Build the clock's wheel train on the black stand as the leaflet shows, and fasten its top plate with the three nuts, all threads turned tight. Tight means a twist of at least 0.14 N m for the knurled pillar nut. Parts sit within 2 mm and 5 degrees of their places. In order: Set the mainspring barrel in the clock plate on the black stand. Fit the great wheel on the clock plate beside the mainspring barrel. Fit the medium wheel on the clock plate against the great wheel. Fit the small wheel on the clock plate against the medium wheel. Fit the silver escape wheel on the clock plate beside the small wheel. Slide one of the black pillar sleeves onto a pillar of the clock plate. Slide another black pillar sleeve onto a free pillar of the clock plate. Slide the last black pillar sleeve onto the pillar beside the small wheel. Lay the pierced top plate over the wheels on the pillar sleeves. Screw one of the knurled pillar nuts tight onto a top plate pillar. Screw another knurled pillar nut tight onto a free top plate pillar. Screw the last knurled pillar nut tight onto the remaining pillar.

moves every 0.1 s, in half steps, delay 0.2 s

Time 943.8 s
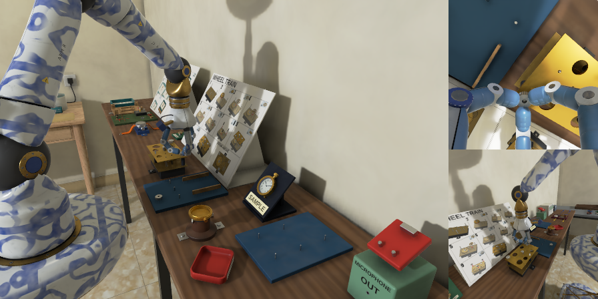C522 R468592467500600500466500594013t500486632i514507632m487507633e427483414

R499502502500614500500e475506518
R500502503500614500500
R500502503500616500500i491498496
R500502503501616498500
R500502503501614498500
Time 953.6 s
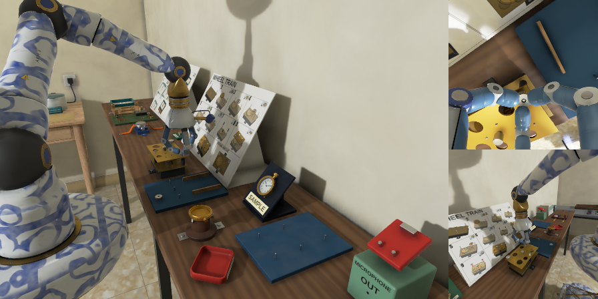C522 R467593467500600500437500422012t500486633i513507633m487506633e401497435

Rt500503498i495498498m505498498
R500504500500490500500t500500501i499500500m501500500
R500504500500450500500t500499500i501500500m499500500e507494495
R500504500500408500500t500498500i502501500m498501500
R500504500500390500500t500497500i503501500m498502500
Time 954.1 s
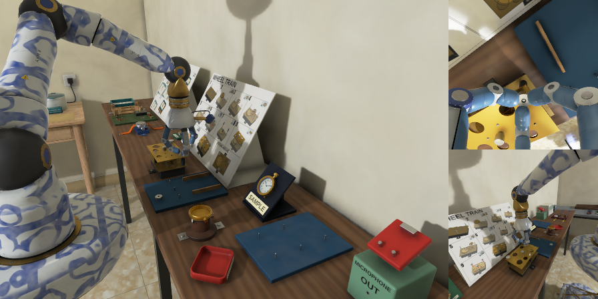C522 R467593467500600500450500413013t500486633i513507633m487506633e402496434

R500502500500386500500t500496500i504501500m497503500
R500500500500386500500t500494500i505503500m494505500
R500498500500386500500t500496500i503503500m496503500
R500498500502386501500
R500498500502388501500i500501500e525486479
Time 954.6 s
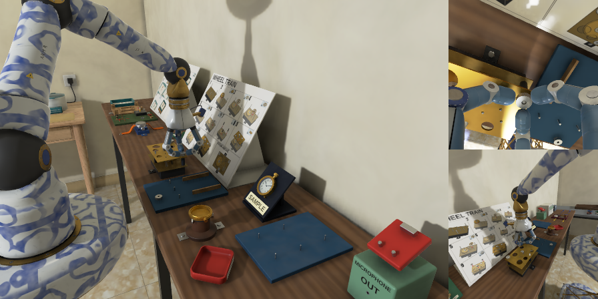C522 R467593467500600500552500414025t500480633i518510633m482510633e409490427

R501500498500388500500
R500500500500386500500m501500500
R500498500500386500500
R501500498499386502500
R500500500499388502500
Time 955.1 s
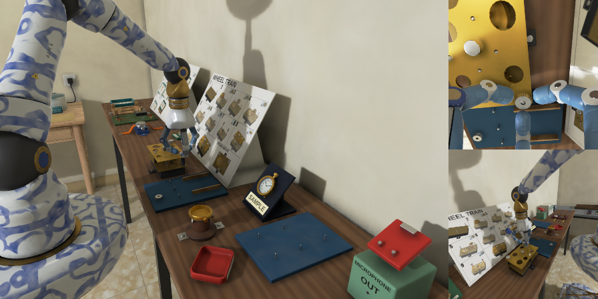C522 R467593467500600500600500505026t500479633i519511633m482511633e417486422

R500500500502388501500
R500498500502388501500e520494485
R501498498500386500500
R500500500500386500500
R501500498499388502500
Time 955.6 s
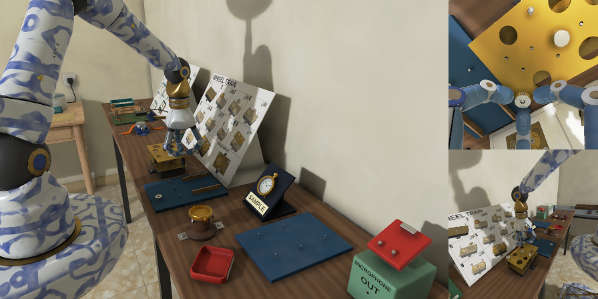C522 R467593467500600500544500590026t500479633i518511633m482510633e423484417

R500500500499388502500
R500500500500386500500
R500500500502386501500e515498489
R500500500500386500500
R500500500500388500500
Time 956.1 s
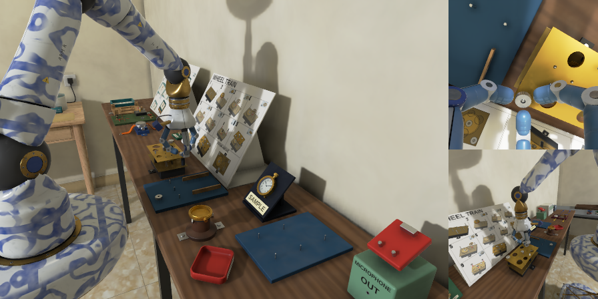C522 R467593467500600500433500574026t500479633i518511633m482510633e429483413

R501498498500388500500
R500500497500386500500
R498500499499386502500
R500500500499388502500
R502500501500396500500
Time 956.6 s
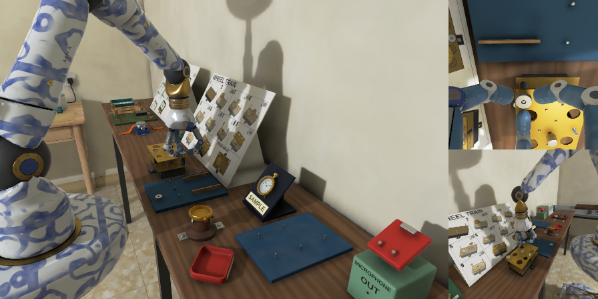C522 R467593467500600500401500487026t500479633i518511633m482510633e434483410

R500500500502434501500
hold
R500500500500498500500
hold
Rt500503500i497498500m503498500
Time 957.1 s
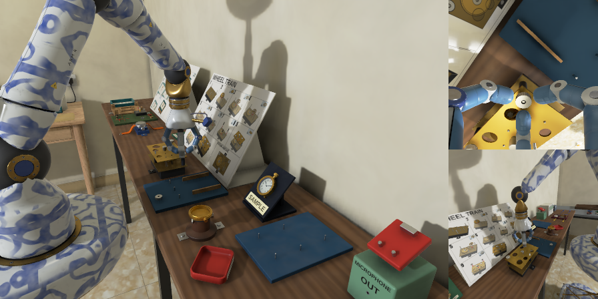C522 R467593467500600500419500441026t500479633i518511633m482510633e437483408

Rt500505500i495497500m505497500
Rt500505500
Rt500504500i495497500m505497500
Rt500504500i495497500m505497500
Rt500504499i499500499m501500499
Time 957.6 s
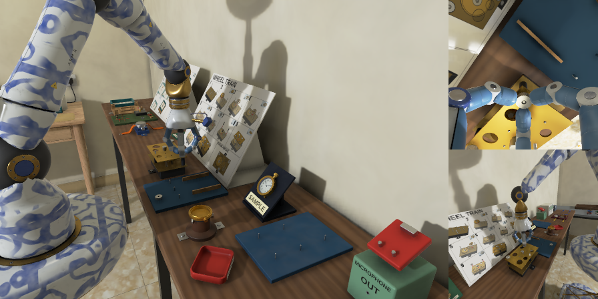C522 R467593467500600500419500441015t500485633i514508633m487508634e437483408

Rt500500499i498499498m502499498
Rt500502498i495497496m505497496
R500500500500508500500t500502498i494496496m507496496
R500498500500546500500m506496496e485498509
R500500500500590500500i495497497
R500500500501610498500i495498497
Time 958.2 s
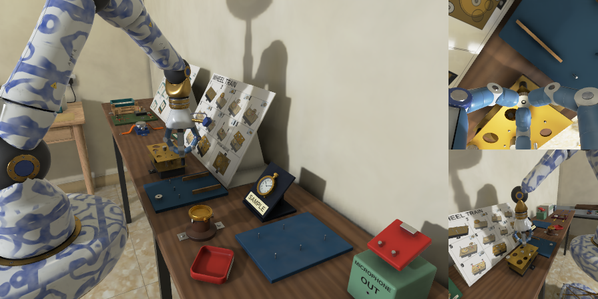C522 R467593467500600500411500454013t500486632i513507633m488507633e436483409

R502500501500614500500
R502500501500614500500
R500500500498612499500
R500500500498612499500
R500500500500614500500t500503498i493498496m506496496e476502517
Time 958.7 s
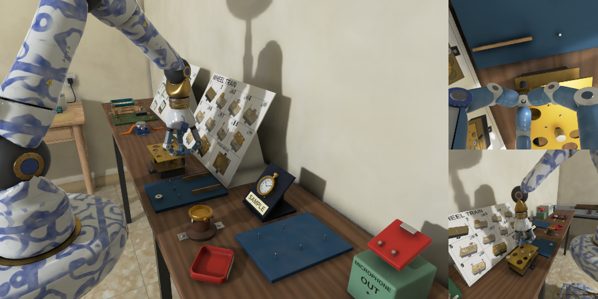C522 R467593467500600500416500555013t500486632i513507633m488507633e431483412

R500500500500614500500
R500500500500614500500
R500500500500614500500t500504497i492498495m507496495
R500500500500612500500
R500500500500612500500e475506518
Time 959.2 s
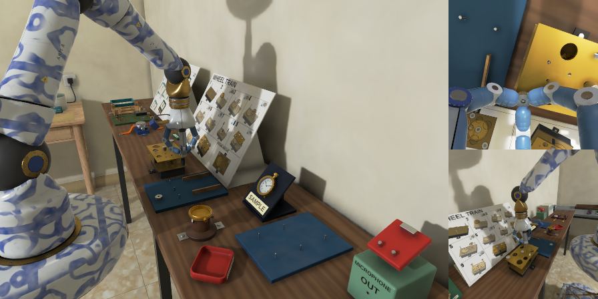C522 R467593467500600500498500600013t500485632i513507633m488507633e425484416

R500500500498614499500
R500502500498614499500
R500502500500614500500
R500500500500614500500
R499500502498612499500
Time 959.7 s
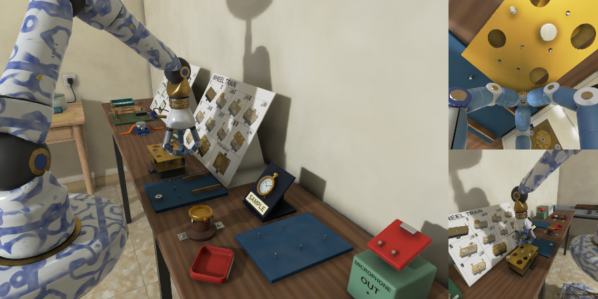C522 R467593467500600500592500540013t500485632i513507632m488507633e419485420

R499502502498612499500e471512523
R500502500501614498500
R500502500501614498500
R500502500500612500500
R499502502498614499500e470522527
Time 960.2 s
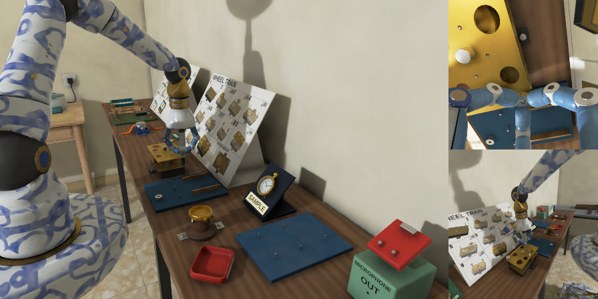C522 R467593467500600500585500447013t500486632i513507632m487507633e412488425

R499502502498614499500
R499502502500612500500
R500502500500614500500e470528530
R500502500498614499500
R499502502498606499500t500504498i492497496m508495495
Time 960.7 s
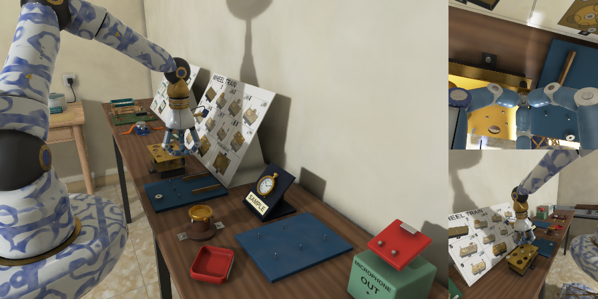C522 R467593467500600501494501400013t500486632i513507632m488507633e404494432

R500502500500566500500
hold
hold
hold
Rt500502499i496498498m504497497
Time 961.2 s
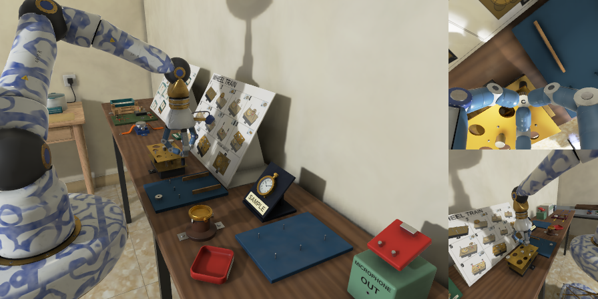C522 R467593467500600500437500422013t500486632i513507633m488507633e400497435

R499502502499490502500t500500499i499500500m501500500
R499504502499454502500t500499500i501500500m499501500
R500504500500414500500t500498500i502501500m498501500
R500504500502396501500t500497500i502501500m497502500
R500502500502392501500t500496500i503501500m497502500e525480479
R500500500500394500500t500496500i505502500m495503500
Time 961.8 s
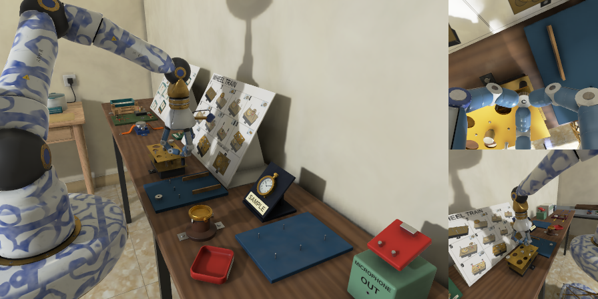C522 R467593467500600500475500403015t500485632i514509632m486508633e405494432

R500500500500394500500t500497501m496502500
R501500498502394501500t500498501i502501500m498501500
R501498498502396501500
R500498500500396500500t500499500
R500500500500396500500
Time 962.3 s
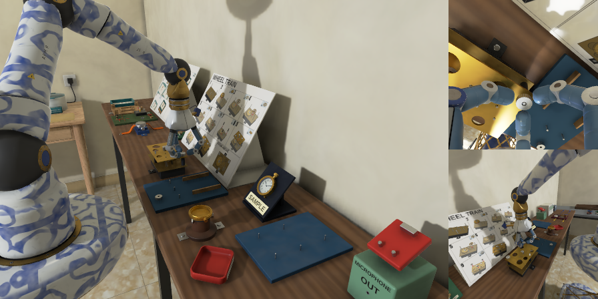C522 R467594467500600500569500427025t500480633i518511632m482510633e412489426

R500500500502394501500
R501498498502396501500e520490485
R501498498500396500500
R499500502500396500500
R500500500500396500500
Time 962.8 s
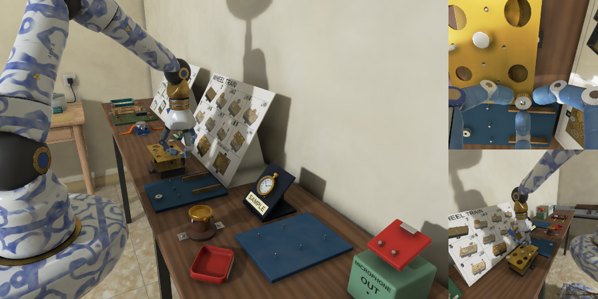C522 R467594467500600500596500528026t500479632i518510632m482510633e418485421

R500500500500394500500
R500498500499396502500
R501500498499396502500
R501500498502396501500
R500500500502394501500e515498489
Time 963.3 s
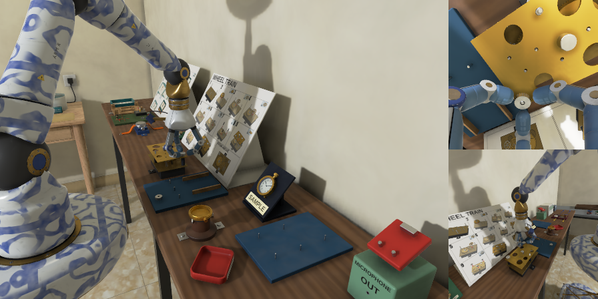C522 R467594467500600500529500596026t500479632i518510632m482510633e424484417

R500498500500396500500
R500500500500404500500
R500500500500438500500
hold
hold
